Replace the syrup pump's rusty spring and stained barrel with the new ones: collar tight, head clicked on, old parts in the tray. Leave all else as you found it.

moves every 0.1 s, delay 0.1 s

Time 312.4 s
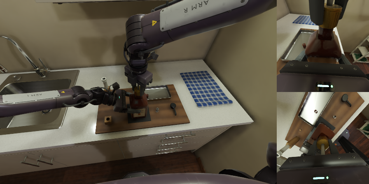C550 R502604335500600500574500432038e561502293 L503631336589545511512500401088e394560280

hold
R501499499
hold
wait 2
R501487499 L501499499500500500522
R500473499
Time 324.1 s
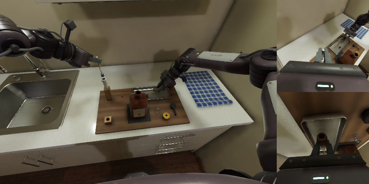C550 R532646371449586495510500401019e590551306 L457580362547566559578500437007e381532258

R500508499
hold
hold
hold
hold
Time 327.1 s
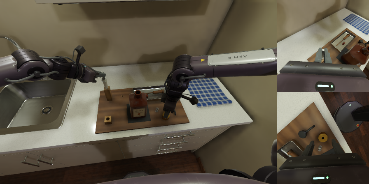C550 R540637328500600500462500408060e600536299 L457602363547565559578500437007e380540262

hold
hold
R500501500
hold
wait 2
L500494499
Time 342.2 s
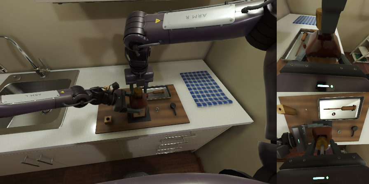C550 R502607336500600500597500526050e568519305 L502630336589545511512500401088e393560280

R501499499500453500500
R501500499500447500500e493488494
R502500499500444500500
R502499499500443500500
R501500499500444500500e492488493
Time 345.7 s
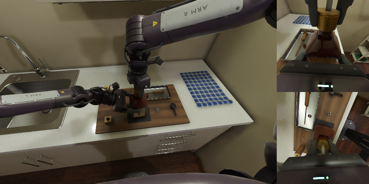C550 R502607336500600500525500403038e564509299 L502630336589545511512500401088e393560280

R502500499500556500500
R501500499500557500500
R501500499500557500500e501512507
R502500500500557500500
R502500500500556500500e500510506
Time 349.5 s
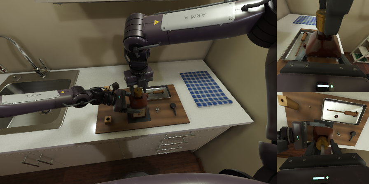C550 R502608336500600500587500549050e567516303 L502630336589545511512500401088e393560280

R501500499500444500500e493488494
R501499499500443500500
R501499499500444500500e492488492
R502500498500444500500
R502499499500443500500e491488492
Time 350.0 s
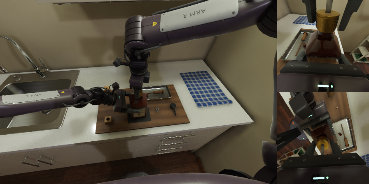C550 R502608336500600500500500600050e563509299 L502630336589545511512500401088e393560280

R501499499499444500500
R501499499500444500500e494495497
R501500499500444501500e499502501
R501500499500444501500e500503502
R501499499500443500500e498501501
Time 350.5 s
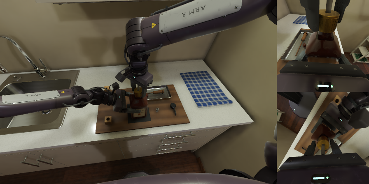C550 R502608336500600500413500549050e562506297 L502630336589545511512500401088e393560280

R501499499500443500500e498501501
R501499499500444500500e498501501
R501500499500444501500e499501501
R501500499500443501500e498500501
R502499499500443500500e497500500
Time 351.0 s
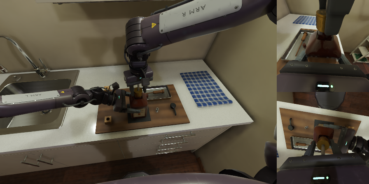C550 R502608336500600500416500446050e562506297 L502630336589545511512500401088e393560280

R502499499500444500500e498502501
R501500499500444500500e500504503
R501500499500444500500
R501499499500444501500e498500500
R501499499500444501500e500502502
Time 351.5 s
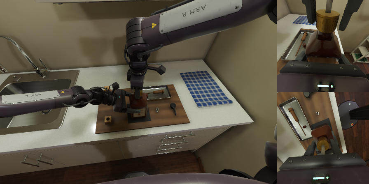C550 R502608336500600500506500400050e561505296 L502630336589545511512500401088e393560280

R501500499500445500500e498502502
R501500499500453500478
R501499499500464500500
R501499499500478500500
R501499499500491500500
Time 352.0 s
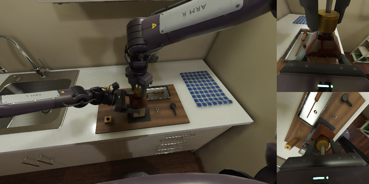C550 R502607336500600500579500439046e560504295 L502630336589545511512500401088e393560280

R502500499500498500500
R502500498
R502500498500508500500
R502500498500521500500
R502500498500535500500
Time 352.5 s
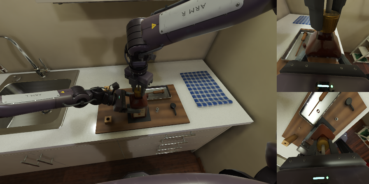C550 R502607336500600500576500435038e561505296 L503630336589545511512500401088e393560280

R502500498500547500500
R502500499500554500500
R502500499500557500500
R501500499500557500500
R501500499500556500500e503512508
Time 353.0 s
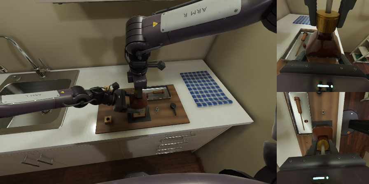C550 R502608336500600500493500400038e565512301 L503630336589545511512500401088e393560280

R501500499500556500500
R502500500500557500500
R502500500500557500500
R502500500500557500500e500509505
R502500500500556500500e497502502
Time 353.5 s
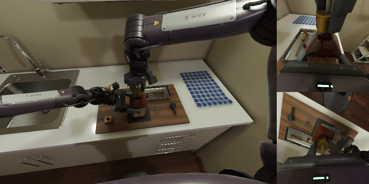C550 R502608336500600500409500458038e568518304 L503630336589545511512500401088e394560280

R502500500500556500500e497501501
R502500500500557500500e497501501
R503500500500557500500e497501501
R503500500500557500500e498501501
R503500500500557500500e498502501
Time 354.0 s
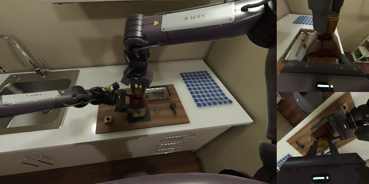C550 R502608336500600500419500559038e568518305 L503631336589545511512500401088e394560280

R503500500500557500500e498501501
R504500500500556500500e498501501
R504500500500556500500e498501501
R504500499500557500500e497499500
R504500499500557500500e498500500
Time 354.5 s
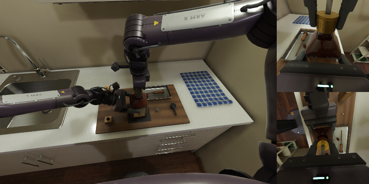C550 R502608336500600500513500599038e568518304 L503631336589545511512500401088e394560280

R504500499500557500500e498501500
R504500499500556500500e498502501
R503500498500554500500e499506504
R503500498500548500500
R502500500499538500500
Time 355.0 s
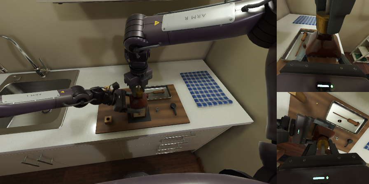C550 R502608336500600500591500541039e568520305 L503631336589545511512500401088e394560280

R502500500499525500500
R502500500500513500500
hold
R503500499
hold
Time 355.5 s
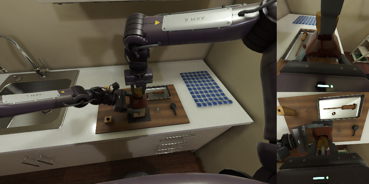C550 R502608336500600500599500513038e569521306 L503631336589545510512500401088e394560280

R503500499500502500512
hold
hold
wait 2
R500499499500500500500
R500493499e496493497
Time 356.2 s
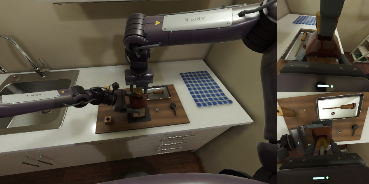C550 R502608336500600500599500512050e569521306 L502631336589545510512500401088e393560280

R501481499e495483491
R501469498e496478488
R500461498e494474485
R503458499501500500492e495472482
R508460499501499500500e499475481
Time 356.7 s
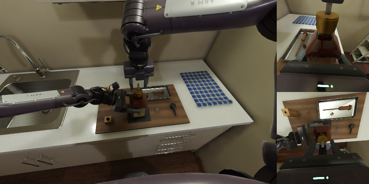C550 R502594336500600500599500512050e567509298 L502631336589545510512500401088e393560280

R516472499502497500500e509483483
R526490499504496501500e523493488
R533511499507494502500e535504493
R536531500509492502500e541514497
R533546500511491502500e539521500
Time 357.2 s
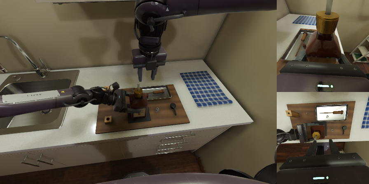C550 R514588336498600509598500520042e582506292 L502630336589545510512500401088e393560280

R527554500511490503500e537531505
R521556500511489504500e536542509
R517557500512489504500e534549508
R514555500511491504500e530549505
R511552500509492504500e527549501
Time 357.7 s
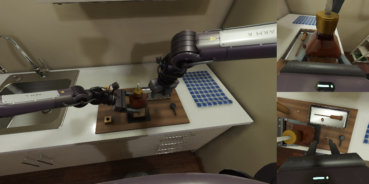C550 R526619337488595528592500539042e602528294 L502630336589545510512500401088e393560280

R509543500507494503500e518538499
R507531499504497501500
R503517499
R501506500
hold
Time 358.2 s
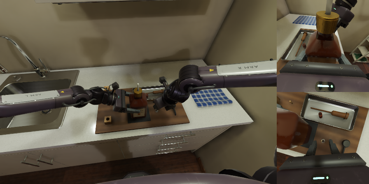C550 R530637337483592534589500545042e607540294 L502630336589545510512500401088e393560280

hold
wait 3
R499499499
hold
hold
hold
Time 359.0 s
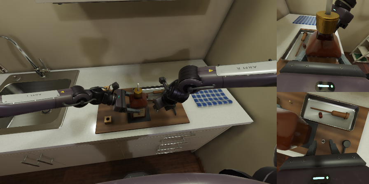C550 R530636337483592534589500545042e607540294 L502630336589545510512500401088e393560280

R500508499
R500516500
R500519500
R500519499501500501468e500517503
R501517498e501517502
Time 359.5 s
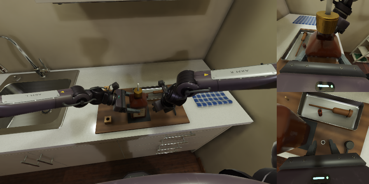C550 R529644337483592535589500545042e606545296 L502630336589545510512500401088e393560280

R501514498500500500500e498511503
R501507499e498504502
Re499502501
hold
hold
hold
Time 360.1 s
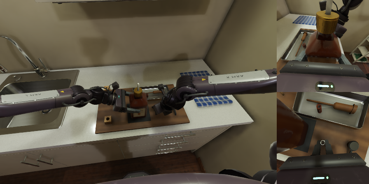C550 R530648337483592535589500545015e606547296 L502630336589545510512500401088e393560280

R500487500
R499473500
R497459499
R494449499e500477496
R489442500e494472499
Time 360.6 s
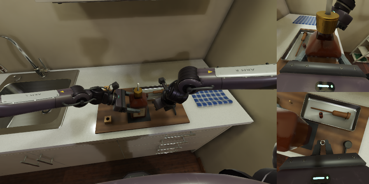C550 R528632337482592535589500545015e607541294 L502630336589545510512500401088e393560280

R484440500e489471501
R481441500e484472503
R478441501e482471503
R475443501e478471504
R473446501e475472504
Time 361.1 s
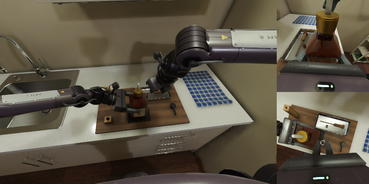C550 R517599338483592535589500545015e599525294 L502630336589545510512500401088e393560280

R470452501e471469502
R470463501e469470500
R474480501e473481503
R480495501e480493506
R490502500
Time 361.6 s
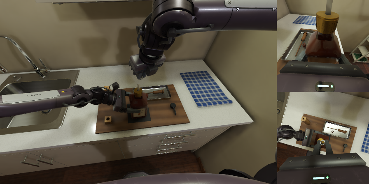C550 R502584339483592534589500545015e586513295 L503630336589545511512500401088e394560280

hold
hold
hold
hold
hold
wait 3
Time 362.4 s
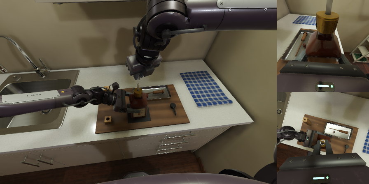C550 R502584339483592535589500545015e585513296 L502630336589545510512500401088e393560280

R503502492
R504505487
R503509490
R501512495
R500514498
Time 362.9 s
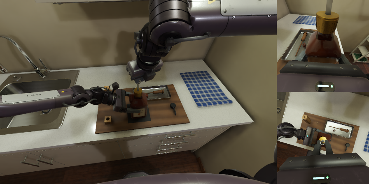C550 R502588336483592535589500545015e586514296 L502630336589545511512500401088e393560280

R501516499
R501518499
R501519498
R501516498
R501511499500500500519e497503503
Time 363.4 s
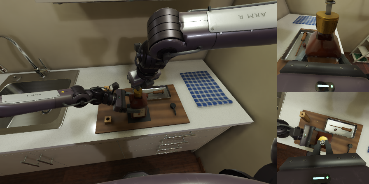C550 R502598335482592535589500545015e586519299 L502630336589545511512500401088e393560280

R501506499
hold
hold
hold
hold
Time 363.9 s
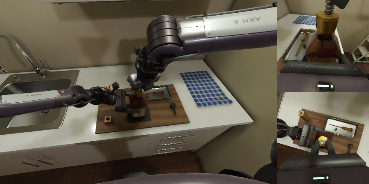C550 R502599336482592535589500545034e585519299 L502630336589545511512500401088e393560280

hold
hold
R501487499
R501476499500500500526
R502472499
R506474500
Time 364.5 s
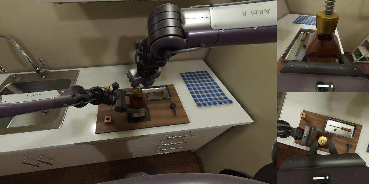C550 R503591336483592535589500545034e586516297 L502630336589545511512500401088e393560280

R518483503499501499500e512495491
R532495506497503498500e519501490
R544510507494506498500e523509492
R550522508492508497500e521507491
R550532508491509496500e516508494
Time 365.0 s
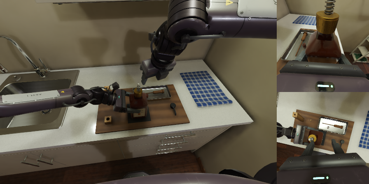C550 R521592339488595528593500538060e597517291 L502631336589545511512500401088e393560280

R547537507490509496500e513514499
R543542505490509496500e510519504
R539545504490509497500e506520507
R535548504490509497500e504524510
R532550504491509498500
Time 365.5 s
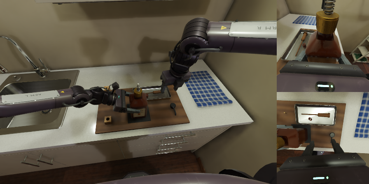C550 R543616343497599510598500521060e602527293 L502630336589545511512500401088e393560280

R527548502492508498500
R521542501494506498500
R514532501497503499500
R509521501499501500500
R504510500
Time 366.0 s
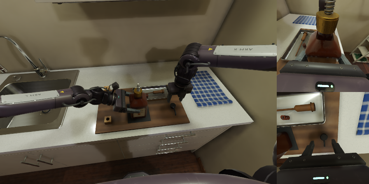C550 R554636344500600500599500512060e603537296 L502630336589545511512500401088e393560280

hold
R500499499500500500500
R500499499
R500501499
R500508499
R501516499e498513505
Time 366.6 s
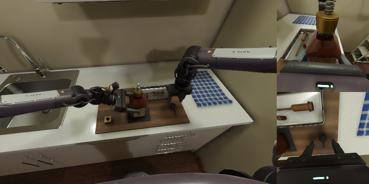C550 R554639344500600500599500512060e602538297 L502630336589545511512500401088e393560280

R501521499
R501521499500500500462
R500518499
R500515499
R500509499
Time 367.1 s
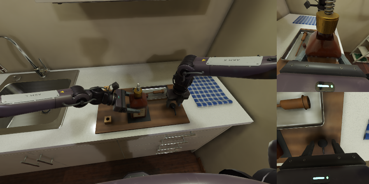C550 R554649344500600500599500512060e601544299 L502630336589545511512500401088e393560280

hold
hold
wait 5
R500499499
hold
hold
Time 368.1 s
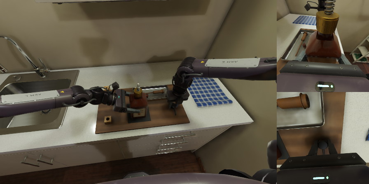C550 R554650344500600500599500512032e601545299 L502630336589545511512500401088e393560280

R500488499
R499475498
R496461498
R492453498e497478497
R483448497
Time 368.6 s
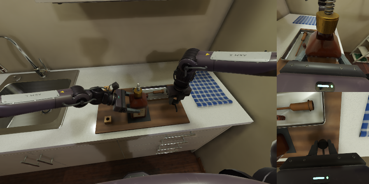C550 R552635344500600500599500512032e603538297 L502630336589545511512500401088e393560280

R475448496
R469450496e478470504
R465452496e471462503
R462454495e468463502
R461457494e465465500
